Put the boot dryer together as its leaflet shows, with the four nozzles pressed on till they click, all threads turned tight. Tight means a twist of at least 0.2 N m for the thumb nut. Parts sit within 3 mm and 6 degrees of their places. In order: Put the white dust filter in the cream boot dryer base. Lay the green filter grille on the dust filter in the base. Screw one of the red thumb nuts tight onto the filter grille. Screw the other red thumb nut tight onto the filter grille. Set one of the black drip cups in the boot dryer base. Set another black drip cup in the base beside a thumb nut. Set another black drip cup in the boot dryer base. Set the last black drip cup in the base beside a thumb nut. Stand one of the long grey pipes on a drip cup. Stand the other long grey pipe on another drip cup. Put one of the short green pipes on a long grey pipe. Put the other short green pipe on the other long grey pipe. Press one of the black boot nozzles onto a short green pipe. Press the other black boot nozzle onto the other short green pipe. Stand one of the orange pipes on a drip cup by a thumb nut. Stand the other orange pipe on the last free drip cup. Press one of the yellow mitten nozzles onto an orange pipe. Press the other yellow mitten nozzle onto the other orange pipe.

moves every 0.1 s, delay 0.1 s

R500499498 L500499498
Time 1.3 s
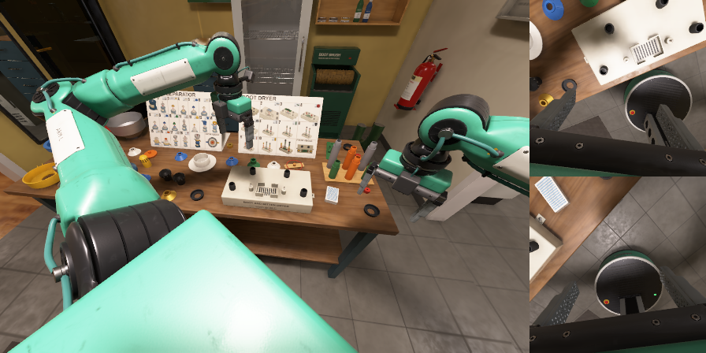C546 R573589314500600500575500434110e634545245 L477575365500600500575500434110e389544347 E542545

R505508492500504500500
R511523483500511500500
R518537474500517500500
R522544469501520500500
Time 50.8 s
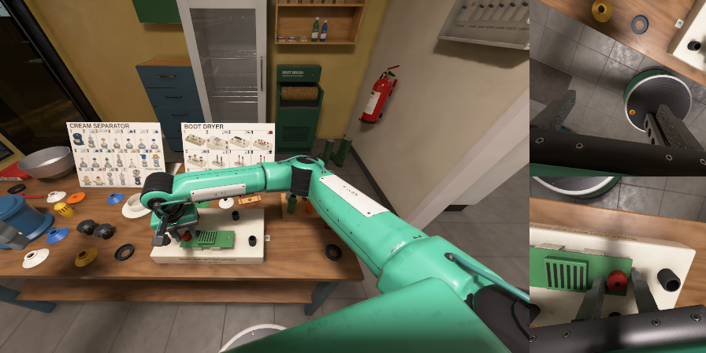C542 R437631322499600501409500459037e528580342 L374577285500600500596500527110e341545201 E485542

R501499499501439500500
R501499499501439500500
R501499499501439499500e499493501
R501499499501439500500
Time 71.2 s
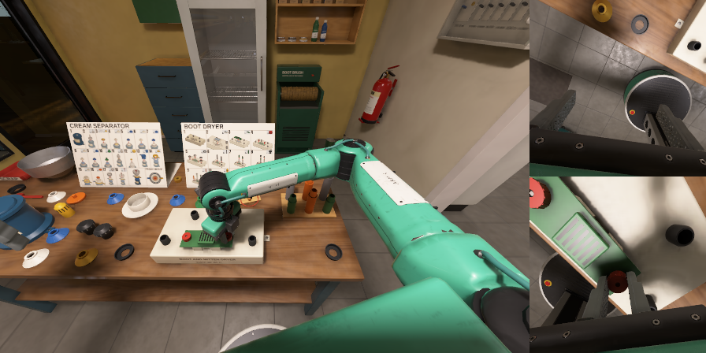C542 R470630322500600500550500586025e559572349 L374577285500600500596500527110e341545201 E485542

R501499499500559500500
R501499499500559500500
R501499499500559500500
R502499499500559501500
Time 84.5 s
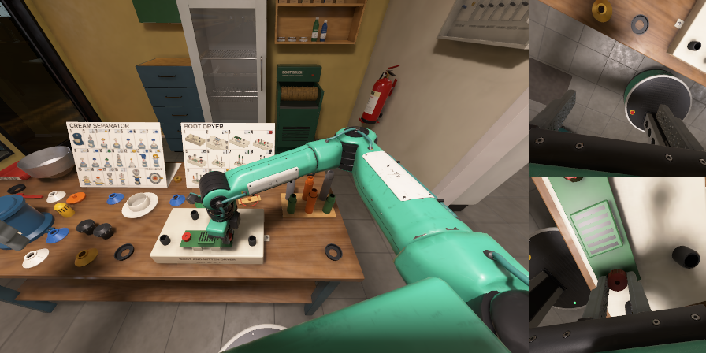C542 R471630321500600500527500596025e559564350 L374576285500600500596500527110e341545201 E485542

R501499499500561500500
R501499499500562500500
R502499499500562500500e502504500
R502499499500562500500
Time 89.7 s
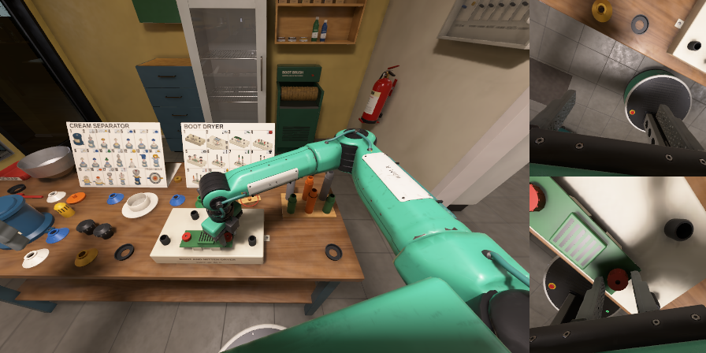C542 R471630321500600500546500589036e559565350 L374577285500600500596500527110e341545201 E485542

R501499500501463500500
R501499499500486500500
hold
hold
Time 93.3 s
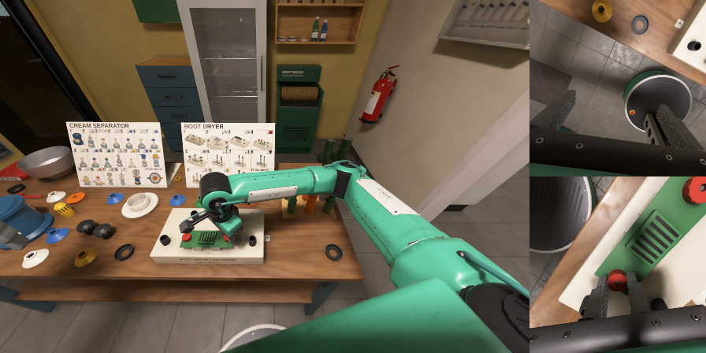C542 R471630321500600501432499574025e560589345 L374577285500600500596500527110e341545201 E485542

hold
hold
R502499497499476500511
R502500497499453500500
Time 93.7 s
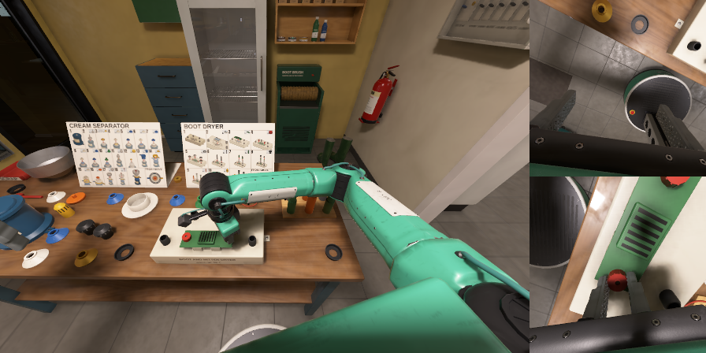C542 R470630321500600501442499582025e559590344 L374577285500600500596500527110e341545201 E485542

R502500498500442500500e501484505
R501500500500441500500
R501499500500440500500
R501499499500442500500
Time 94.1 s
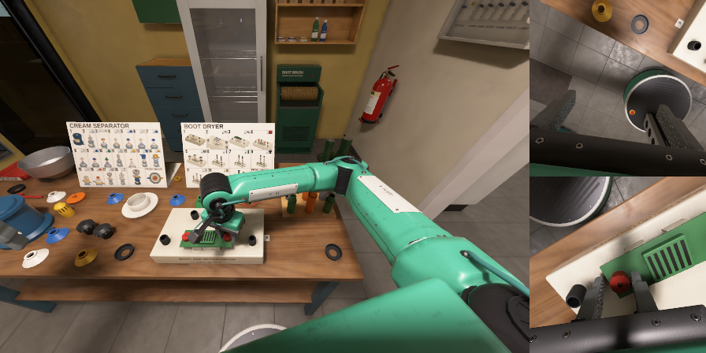C542 R471631321500600500402500521036e560584347 L374576285500600500596500527110e341545201 E485542

R501499499500441500500
R501499499500441500500
R501499500500442500500
R501499500500442500500
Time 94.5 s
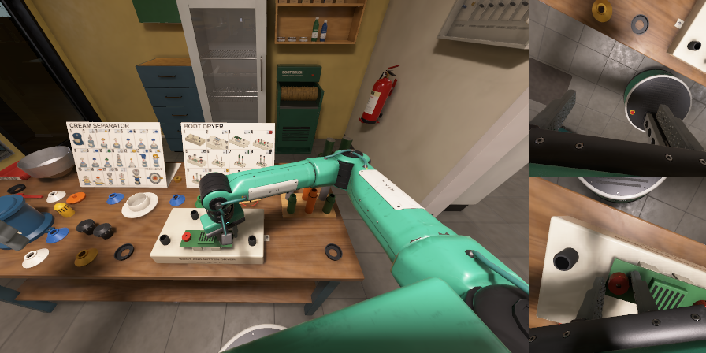C542 R471631321500600500420500441036e560579348 L374576285500600500596500527110e341545201 E485542

R501499500500441500500
R501499499500441500500
R501499499500442500500
R501499499500441500500
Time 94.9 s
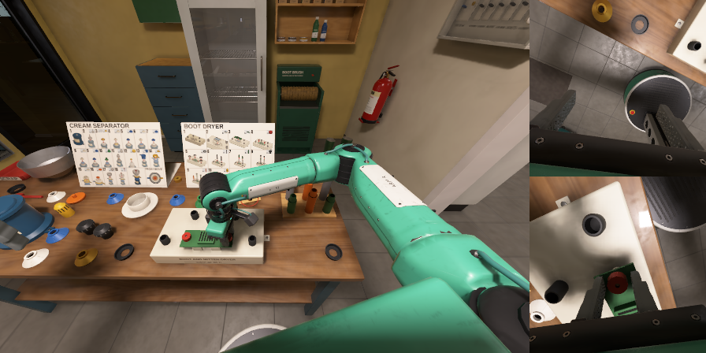C542 R471631321500600500491500400036e559575348 L374576285500600500596500527110e341545201 E485542

R501499500500442500500
R501499500500441500500
R501499499500441500500e498490501
R501499499500441500500
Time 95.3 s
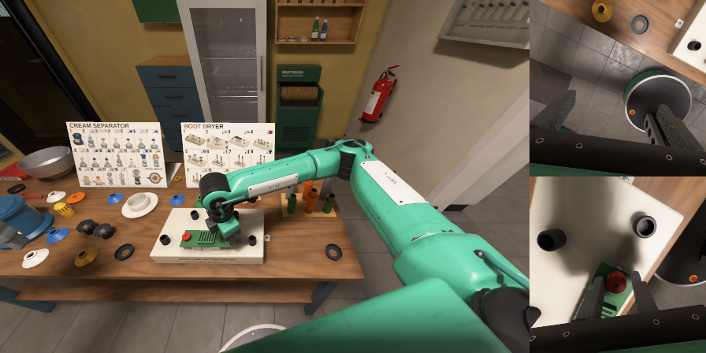C542 R471631321500600500568500427036e559571349 L374576285500600500596500527110e341545201 E485542

R501499499500441500500
R501499499500442500500
R501499500500441500500
R501499500500441500500
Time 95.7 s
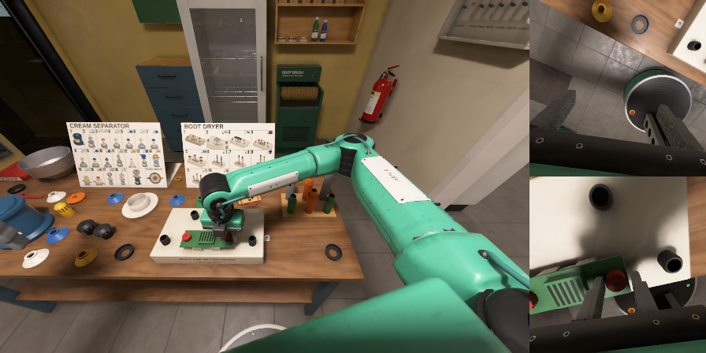C542 R471631321500600500600500502036e559568349 L374577285500600500596500527110e341545201 E485542

R501499499500442500500
R501499499500446500500
R501499499500464500500
hold
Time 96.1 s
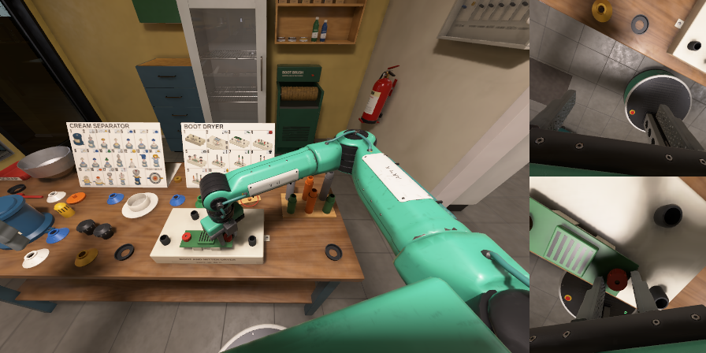C542 R471631321500600500566500575036e559565350 L374577285500600500596500527110e341545201 E485542

hold
hold
R501499500500523500478
R501499500500546500500
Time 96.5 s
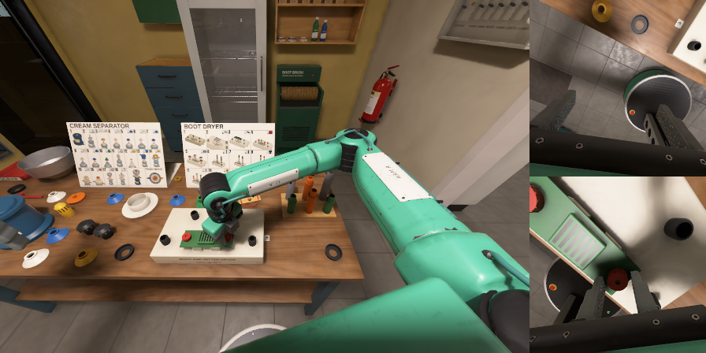C542 R471631321500600500556500583036e559565350 L374577285500600500596500527110e341545201 E485542

R501500499500557500500e500503500
R501500499500557500500
R502500500500557500500
R502500500500558500500
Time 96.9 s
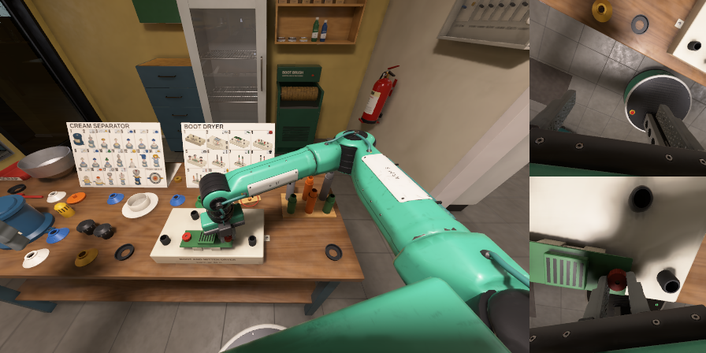C542 R470631321500600500597500525024e559566350 L374577285500600500596500527110e341545201 E485542

R503500500500557500500
R503499500500557500500
R503499500500558500500
R503499499500558500500
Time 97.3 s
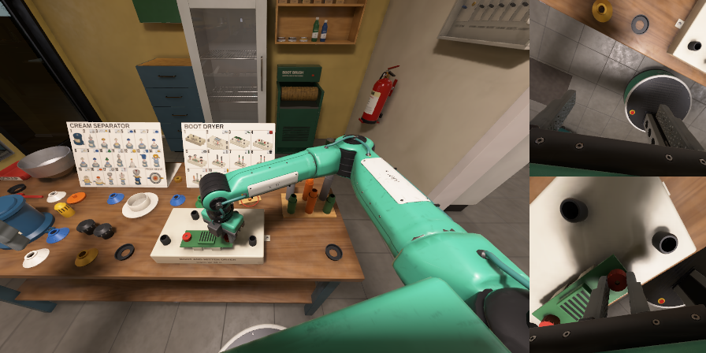C542 R470631321500600500584500446024e559570349 L374577285500600500596500527110e341545201 E485542

R504499499500558500500
R504499499500557500500
R504499498500557500500
R504499498499556500500
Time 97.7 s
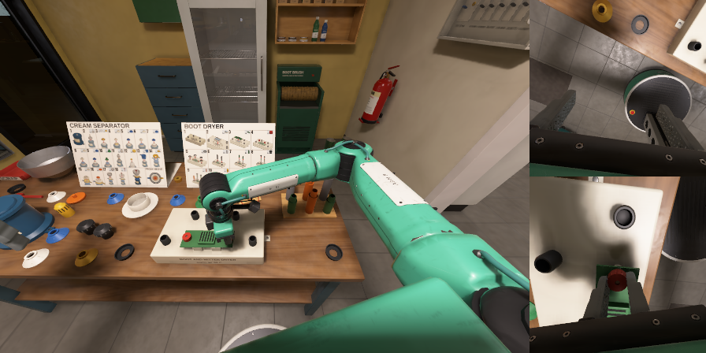C542 R470631321500600500518501402024e560574348 L374577285500600500596500527110e341545201 E485542

R504499498499548500500
R504499498499539500500
R504499497499534499500
R504499497499533499500
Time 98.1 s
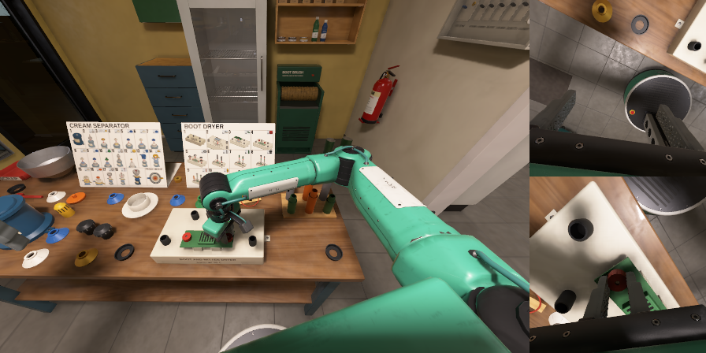C542 R470631321499600501450500413024e560577348 L374577285500600500596500527110e341545201 E485542

R504499497499533500500
R504499497499533500500
R504499497499532500500e500504499
R501499499500492500500e498500500
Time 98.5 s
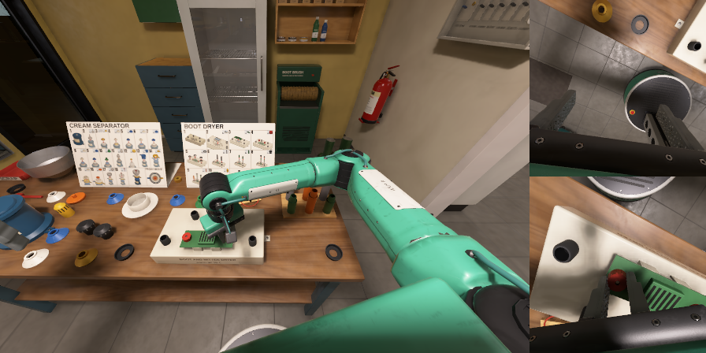C542 R470631321500600501416500445024e560580347 L374577285500600500596500527110e341545201 E485542

hold
hold
hold
hold
